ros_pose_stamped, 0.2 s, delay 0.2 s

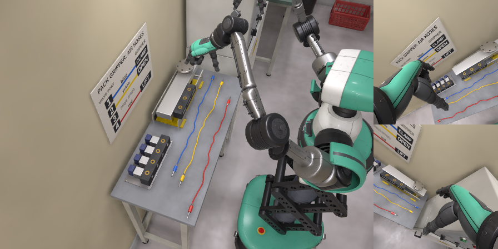R 461 -379 510, 0 0 -100, 100 0 0, 96, tips 15 -12 123, 21 106 124, 4 106 125, -13 107 122, -28 104 102. L 546 13 496, 0 0 -100, -100 0 0, 71, tips 15 12 123, 15 -104 124, 6 -43 75, -10 -40 68, -21 -39 62. Base. Camera 324 770 1188, 21 -56 -80, -94 -34 -1
right_pose: {position: {x: 0.4606, y: -0.3790, z: 0.5102}, orientation: {x: -0.707, y: -0.708, z: -0.001, w: 0.001}}
right_gripper: {position: 0.0960}
right_thumb: {thumb_x: 0.0149, thumb_y: -0.0120, thumb_z: 0.1231}
right_index: {index_x: 0.0211, index_y: 0.1056, index_z: 0.1242}
right_middle: {middle_x: 0.0039, middle_y: 0.1063, middle_z: 0.1253}
right_ring: {ring_x: -0.0126, ring_y: 0.1067, ring_z: 0.1216}
right_little: {little_x: -0.0282, little_y: 0.1044, little_z: 0.1022}
left_pose: {position: {x: 0.5465, y: 0.0129, z: 0.4960}, orientation: {x: 0.707, y: -0.707, z: -0.001, w: 0.001}}
left_gripper: {position: 0.0710}
left_thumb: {thumb_x: 0.0152, thumb_y: 0.0123, thumb_z: 0.1230}
left_index: {index_x: 0.0154, index_y: -0.1042, index_z: 0.1243}
left_middle: {middle_x: 0.0059, middle_y: -0.0433, middle_z: 0.0751}
left_ring: {ring_x: -0.0099, ring_y: -0.0399, ring_z: 0.0678}
left_little: {little_x: -0.0214, little_y: -0.0387, little_z: 0.0620}
base: {forward: 0.0000, left: 0.0000, turn_left: 0.000}

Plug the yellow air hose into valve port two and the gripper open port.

right_pose: {position: {x: 0.4607, y: -0.3789, z: 0.5103}, orientation: {x: -0.707, y: -0.708, z: -0.001, w: 0.001}}
right_gripper: {position: 0.0786}
right_index: {index_x: 0.0159, index_y: 0.1056, index_z: 0.1242}
right_middle: {middle_x: 0.0049, middle_y: 0.0521, middle_z: 0.1023}
right_ring: {ring_x: -0.0115, ring_y: 0.0584, ring_z: 0.1116}
right_little: {little_x: -0.0252, little_y: 0.0714, little_z: 0.1082}
left_pose: {position: {x: 0.5463, y: 0.0127, z: 0.4961}, orientation: {x: 0.707, y: -0.707, z: -0.001, w: 0.001}}
left_gripper: {position: 0.0709}
left_thumb: {thumb_x: 0.0151, thumb_y: 0.0120, thumb_z: 0.1231}
left_index: {index_x: 0.0158, index_y: -0.1057, index_z: 0.1242}
left_middle: {middle_x: 0.0058, middle_y: -0.0432, middle_z: 0.0751}
left_ring: {ring_x: -0.0104, ring_y: -0.0403, ring_z: 0.0666}
left_little: {little_x: -0.0214, little_y: -0.0387, little_z: 0.0600}
base: {forward: 0.0002, left: 0.0002, turn_left: 0.000}
